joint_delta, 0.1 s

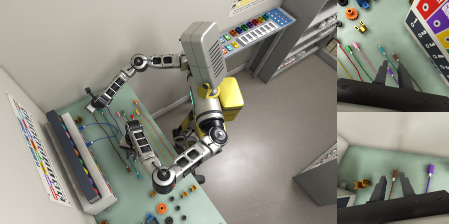R joints 88 10 -118 51 -117 65 -83, 669 -191 71, 49 -41 -77, -64 -77 0, 33. L joints 102 35 -107 110 -99 95 -38, 433 194 150, 15 37 -92, 93 -38 0, 25. Torso joints 456. Base. Camera 349 559 1277, -11 -47 -88, -99 14 5

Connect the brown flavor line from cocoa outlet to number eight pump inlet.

R500500500500499499501500 L487476491448517504561500 B500500500
